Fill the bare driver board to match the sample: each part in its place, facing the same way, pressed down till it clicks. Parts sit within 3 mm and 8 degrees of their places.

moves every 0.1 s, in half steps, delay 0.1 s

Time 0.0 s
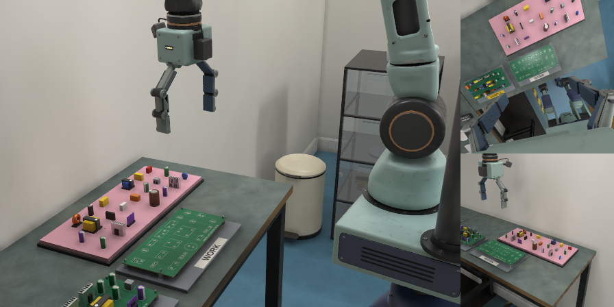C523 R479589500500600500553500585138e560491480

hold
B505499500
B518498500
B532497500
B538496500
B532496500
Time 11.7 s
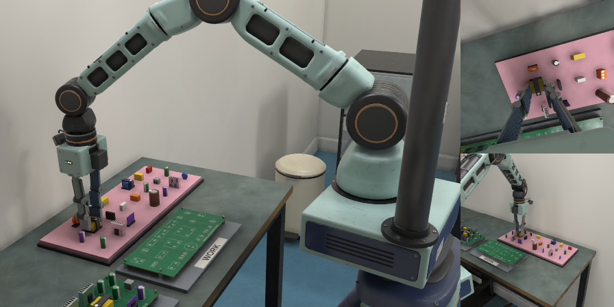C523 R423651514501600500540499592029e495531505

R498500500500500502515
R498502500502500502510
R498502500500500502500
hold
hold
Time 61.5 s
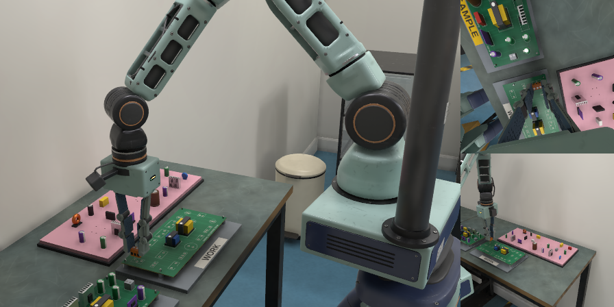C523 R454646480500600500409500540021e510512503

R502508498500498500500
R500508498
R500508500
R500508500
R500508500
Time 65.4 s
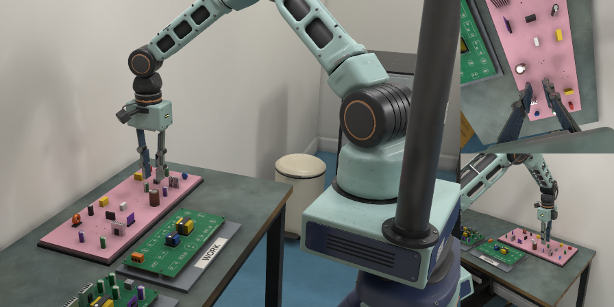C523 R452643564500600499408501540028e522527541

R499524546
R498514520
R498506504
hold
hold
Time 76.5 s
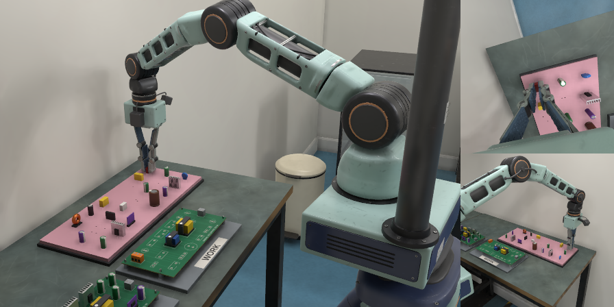C523 R444653590500600501592500460008e499546532

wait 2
R500492500
R500482498
R503462492
R510448479
R523448451
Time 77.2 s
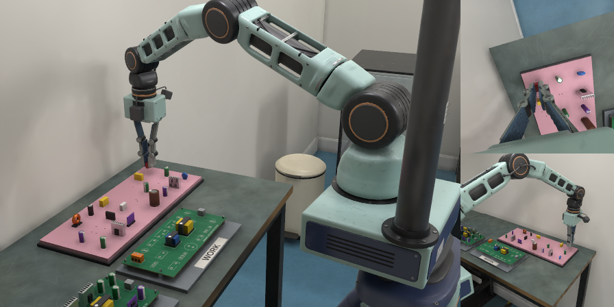C523 R445646588500600501592501460008e501539530

R537458419
R549476394
R553492381498500498500
R555502377
R555502375
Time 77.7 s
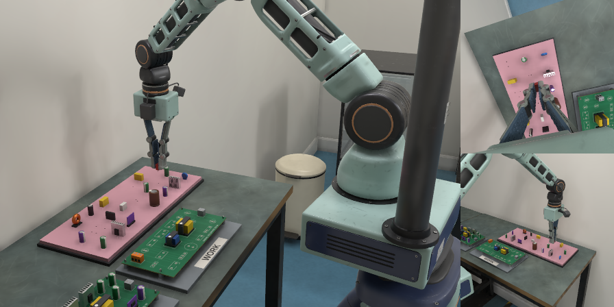C523 R458640560499600501592501460008e510516512

R556500373
R557502375
R557502375
R557502375
R557500377
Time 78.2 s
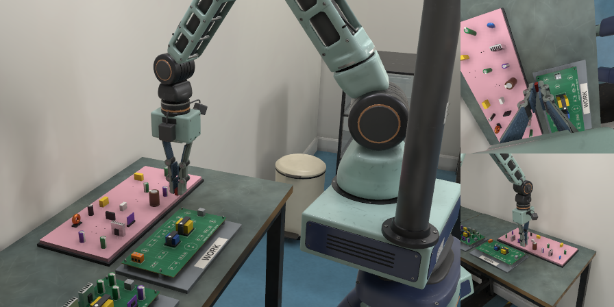C523 R473640526499600501592501460008e522502494

R553502381
R543506401
R534512424
R519524458
R508532483
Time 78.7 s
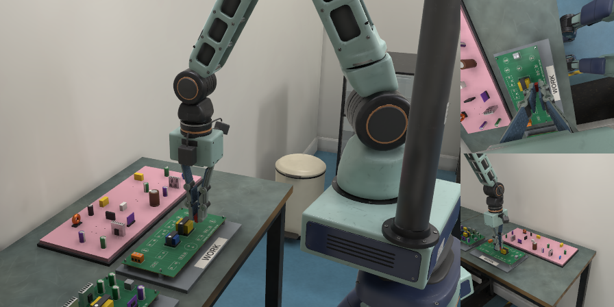C523 R484643502500600501592501460008e528498485

R500528496
R498518500
R500508500
hold
hold
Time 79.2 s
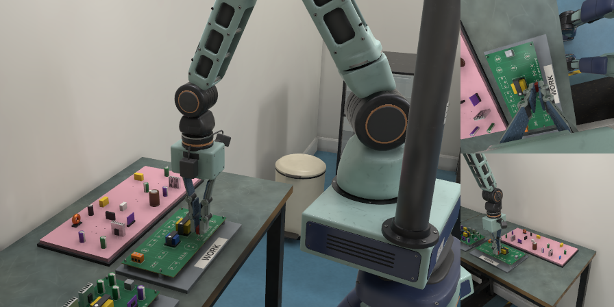C523 R484647502500600500592500460008e524500485

hold
R500502500
R500506502
R500508502
R500508500
R500508498
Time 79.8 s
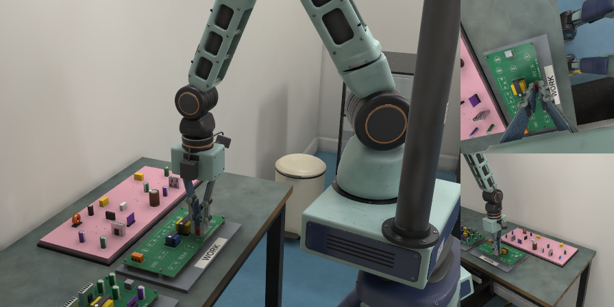C523 R484648502500600500592500460008e523501486

R500508500
R500506500
R500506500
R500506500
R500506500
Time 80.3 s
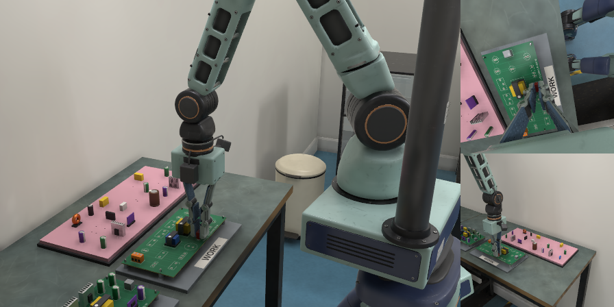C523 R484650502500600500592500460008e521502486

R500508500
R500510500
R500500500
hold
hold
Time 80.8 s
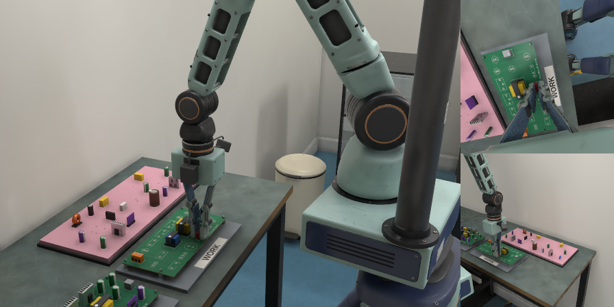C523 R484650502500600501592500460008e521502486

hold
hold
hold
R500500500500500500514
R500500500500500500507
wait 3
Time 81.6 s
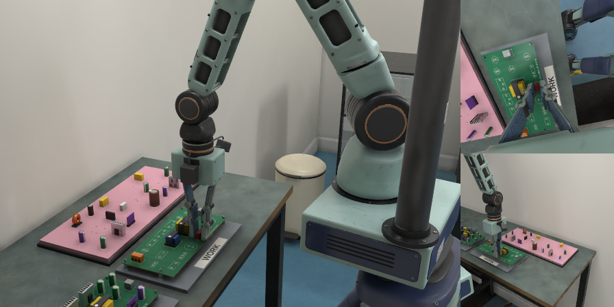C523 R484650502500600501592500460015e521502486

hold
R500492500
R500482500
R500468500
R498460502
R487468509
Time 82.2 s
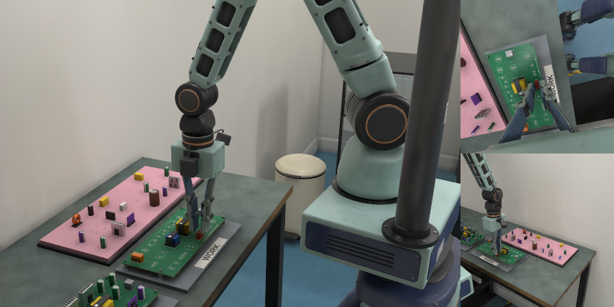C523 R484644502500600501592500460015e527499485

R472484519
R442494539
R416498556500500500509
R399500569
R391500574
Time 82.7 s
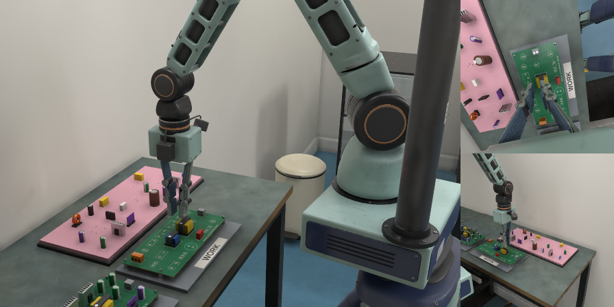C523 R466642514500600500592500460024e518504489

R389500575
R388500575
R389502575500500502500
R391506572
R401516565
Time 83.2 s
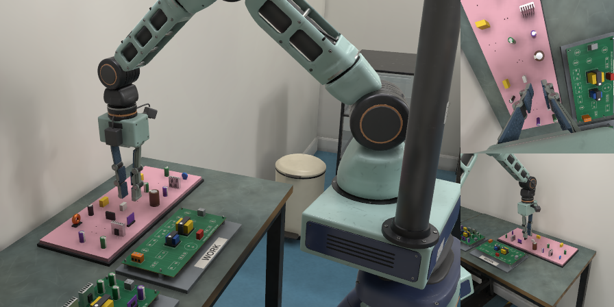C523 R436642534501600500592499460024e499522499

R418526555
R447524534
R472516517
R489506505
hold
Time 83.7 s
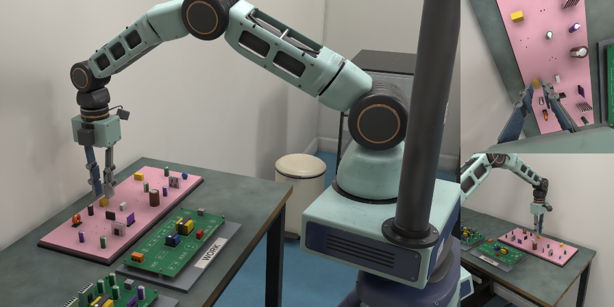C523 R423647543501600500592499460024e492536505

R500500500
hold
R500502500
R500508500
R500516500
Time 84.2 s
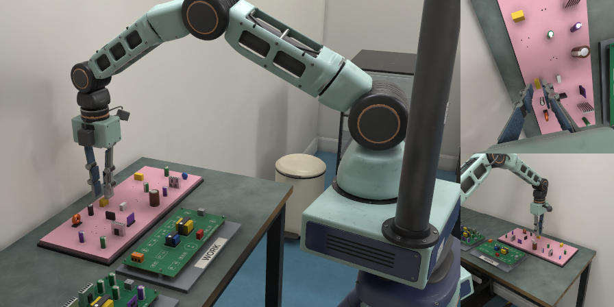C523 R423648543500600500592500460024e491536505

R500520500
R500522502
R500518500
R500512500
hold
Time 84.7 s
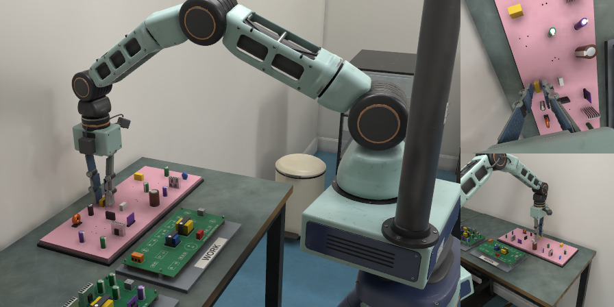C523 R423653543500600500592500460024e490539506

hold
R500500500500500500476
hold
hold
hold
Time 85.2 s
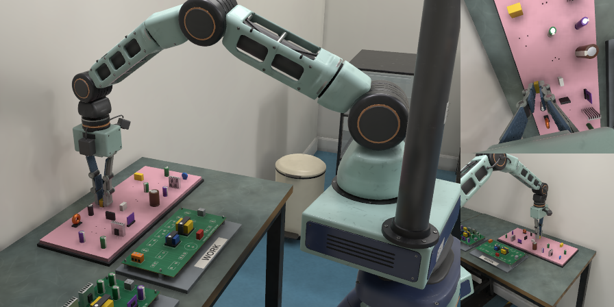C523 R423653543500600500592500460011e490539506

hold
hold
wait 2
R500492500
R502482500
R505466493
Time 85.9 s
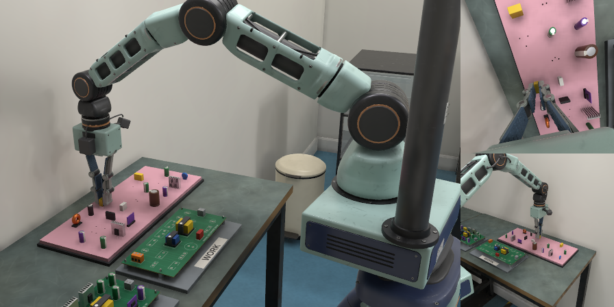C523 R423652543500600500592500460010e490538506

R514456480
R533462456
R551476430
R564490408
R575498397
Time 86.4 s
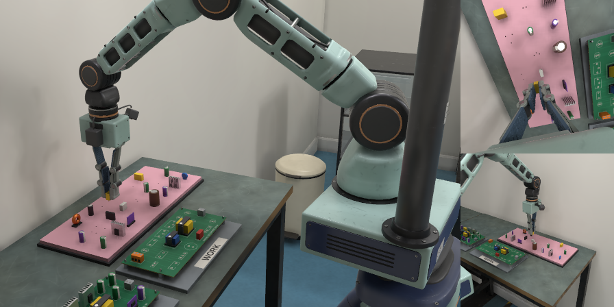C523 R432643531499600500592501460010e497526499

R579502395
R579500393
R577500393
R579502393
R577502395
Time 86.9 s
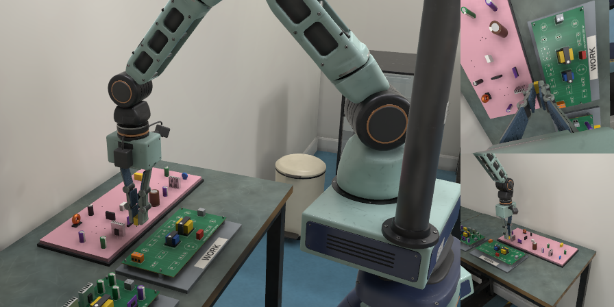C523 R453643502499600501592501460010e510510484

R575504395
R566512408
R558520423
R537518452
R517512474
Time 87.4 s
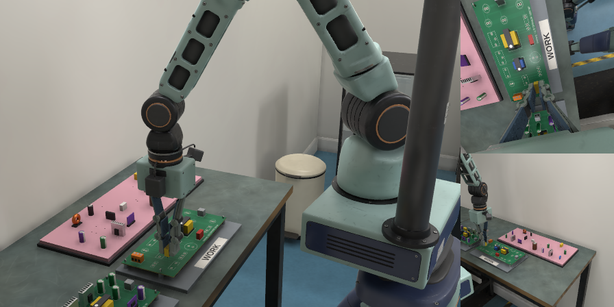C523 R471646478500600501592501460010e520503472

R505506491
hold
R500500500
hold
hold
R498502500
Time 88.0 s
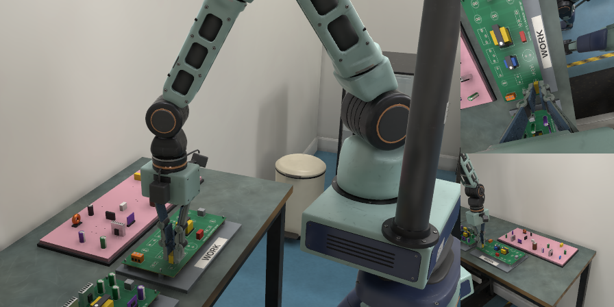C523 R473647476500600500592500460010e520503471

R498506502
R498508502
R500508500
R500508500
R500508500
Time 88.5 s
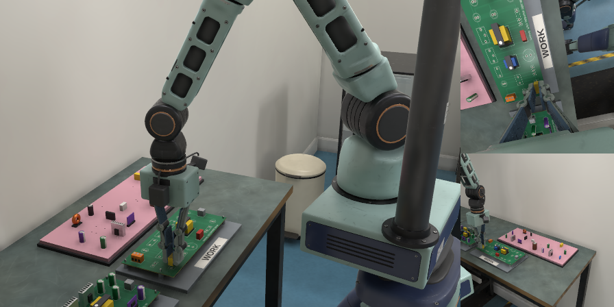C523 R472649476500600500592500460010e519504471

R500506500
R500506500
R500506500
R500508500
R500510500
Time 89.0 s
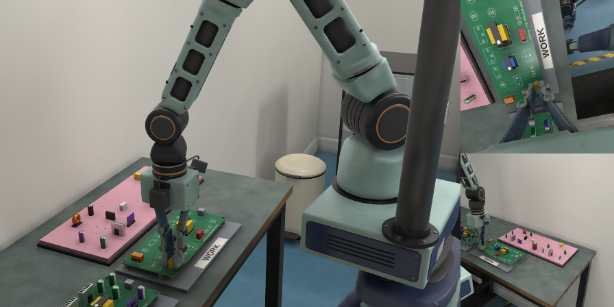C523 R472651476500600500592500460010e518505471

R500500500
hold
hold
hold
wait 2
R500500500500500500514
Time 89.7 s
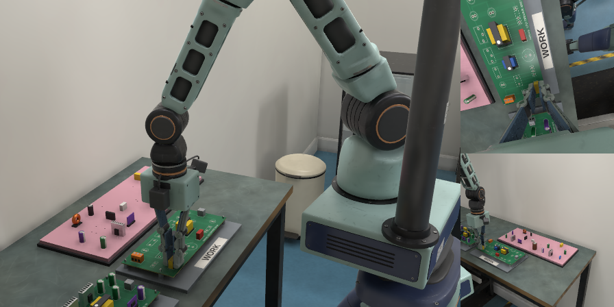C523 R472651476500600500592500460010e518505471

R500500500500500500507
hold
hold
hold
hold
R500492500
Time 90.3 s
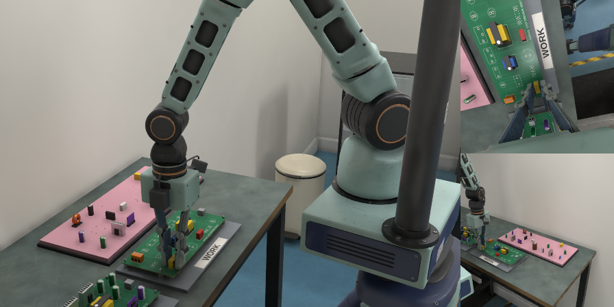C523 R472651476500600500592500460017e518505471

R500482500
R500468502
R499460508500496500500
R489468531500486500500
R480482559500476500507
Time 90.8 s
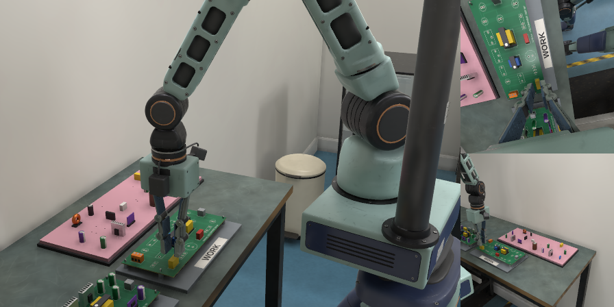C523 R472643477499600500593501463017e523502472

R469494588500462500500
R464498611500450500500
R459500625502446500500
R458500627502444500500
R458500627502444500500
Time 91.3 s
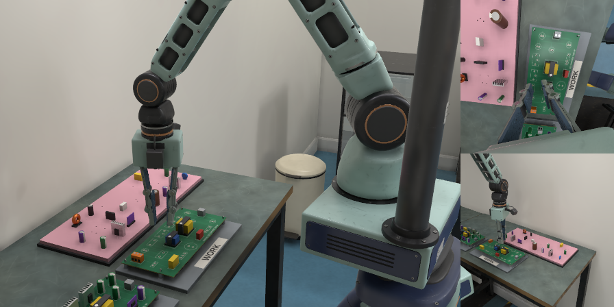C523 R462642508500600500600500509024e517505490

R458500629500444500500
R460500627500444500500
R460498627502444502500
R459498625502444502500
R459500625502444502500
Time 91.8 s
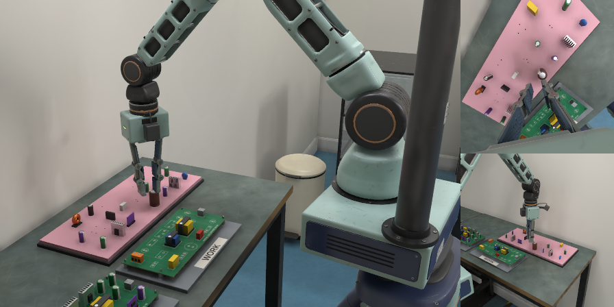C523 R450642543500600500581500558024e510516511

R457504625502446502500
R459506623502446502500
R466516608500452500500
R470526590502460502500
R478524559502472502500
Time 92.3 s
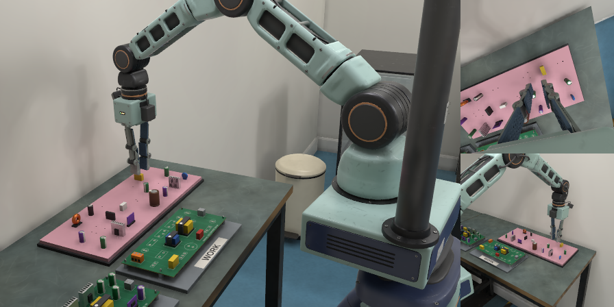C523 R440645574501600499546500589024e505535531

R489514527502486502500
R495506511
hold
hold
hold
